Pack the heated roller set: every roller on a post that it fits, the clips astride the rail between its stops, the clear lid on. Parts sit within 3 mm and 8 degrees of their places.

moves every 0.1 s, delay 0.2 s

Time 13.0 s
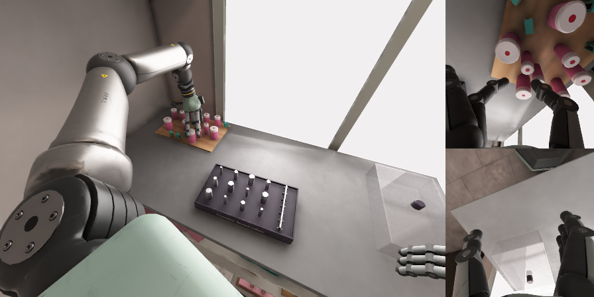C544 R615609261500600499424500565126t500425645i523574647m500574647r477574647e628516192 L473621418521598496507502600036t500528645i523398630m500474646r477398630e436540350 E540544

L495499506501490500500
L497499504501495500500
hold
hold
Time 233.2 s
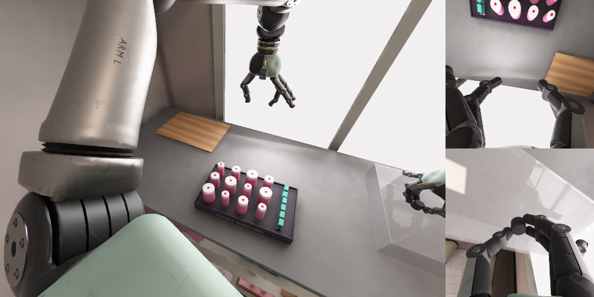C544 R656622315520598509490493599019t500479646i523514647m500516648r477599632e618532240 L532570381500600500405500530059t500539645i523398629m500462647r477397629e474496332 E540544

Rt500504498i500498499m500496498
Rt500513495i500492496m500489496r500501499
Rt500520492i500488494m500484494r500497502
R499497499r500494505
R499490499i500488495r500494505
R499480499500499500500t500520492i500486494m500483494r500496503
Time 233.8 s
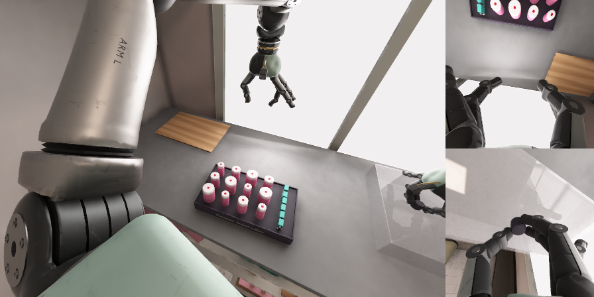C544 R656622315520598509490493599017t500480645i523510646m500515647r477598633e618532240 L532570381500600500405500530059t500539645i523398629m500462647r477397629e474496332 E540544

R498466499500496500500t500522490i500484493m500481492r500497502
R494456499500492500500t500524489i500483492m500480491r500497502e493477497
R489451500500489500500e491472494
R482453500500487500500m500479491r500498501e491473494
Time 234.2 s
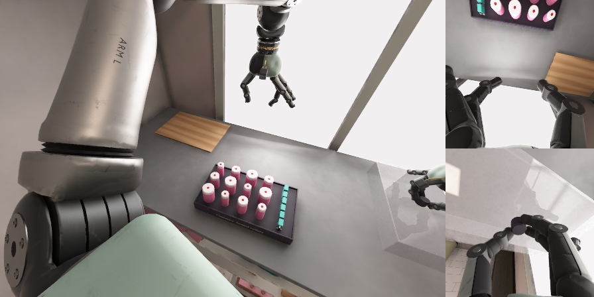C544 R655613315520598509486493599016t500482645i523510646m500515647r477591639e616525238 L532570381500600500405500530059t500539645i523398629m500462647r477397629e473495331 E540544

R474458501500486500500r500498501e492476494
R465465503500485500500e492479494
R458476504500485500500r500496502e493484496
R454486504500485500500e494488498
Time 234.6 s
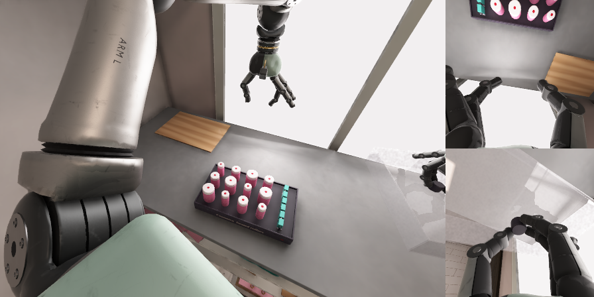C544 R648596316518597513469493595016t500482644i523510646m500515647r477588640e614516235 L532570381500600500405500530059t500539645i523398629m500462647r477397629e474495332 E540544

R451493504500484500500r500496502e495491499
R451497504500483500500r500496502e495494502
R450498505500483501500e494496504
R450498505500482501500r500496502e493496506
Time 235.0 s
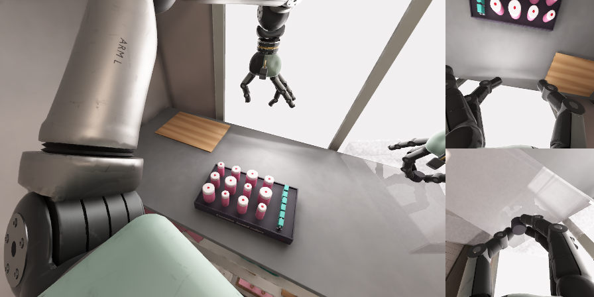C544 R626589318515597517445494583016t500482644i523510646m500515647r477584642e612508232 L532570381500600500405500530059t500539645i523398629m500462647r477397629e474496332 E540544

R450499505500482500500e492496508
R450499505500482500500e491496509
R451498505500483501500e490497510
R451498504500483501500r500498501e488497511
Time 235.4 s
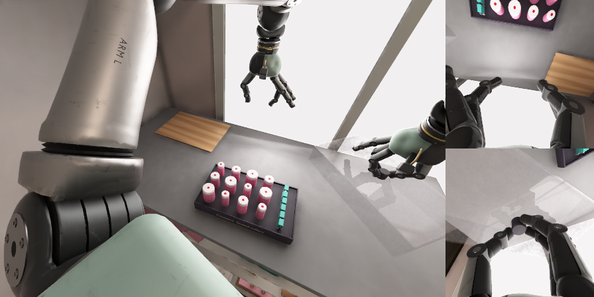C544 R605590322509597520425494565016t500482644i523510646m500515647r477580644e609506234 L532570381500600500405500530059t500539645i523398629m500462647r477397629e474496332 E540544

R452498504500483500500e487497513
R451498504500482500500e486498514
R452498505500483500500e485498515
R451498505500483501500e483498516
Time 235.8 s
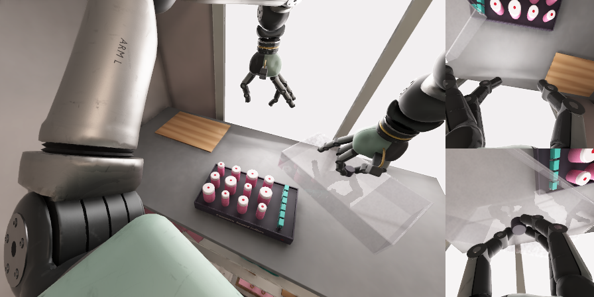C544 R586590324504598522412494547016t500482644i523510646m500515647r477579645e605505238 L532570381500600500405500530059t500539645i523398629m500462647r477397629e474495331 E540544

R450498505500483501500e481498516
R451499504501483500500e480499517
R451499504501484500500e479500517
R450498504500484501500e476500518
